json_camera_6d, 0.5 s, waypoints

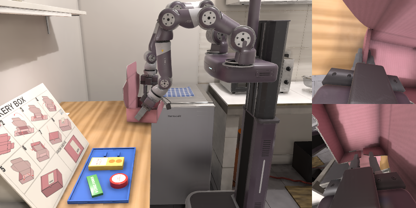R -41 -44 1394, -5 95 32, -99 -9 12, 31. L -86 62 1202, -58 74 34, 16 -31 94, 13. Base. Camera 1378, -1 -95 -32
{"right": {"position": [-0.041, -0.044, 1.394], "rotation": [-0.146, 0.313, -0.939, -0.988, -0.091, 0.124], "gripper": 0.031}, "left": {"position": [-0.086, 0.062, 1.202], "rotation": [-0.797, -0.600, -0.062, 0.158, -0.306, 0.939], "gripper": 0.013}, "base": [0.000, 0.000, 0.000]}

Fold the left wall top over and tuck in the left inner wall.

{"right": {"position": [-0.041, -0.039, 1.396], "rotation": [-0.147, 0.314, -0.938, -0.988, -0.084, 0.127], "gripper": 0.032}, "left": {"position": [-0.087, 0.067, 1.203], "rotation": [-0.799, -0.598, -0.067, 0.158, -0.315, 0.936], "gripper": 0.008}, "base": [0.000, 0.000, 0.000]}
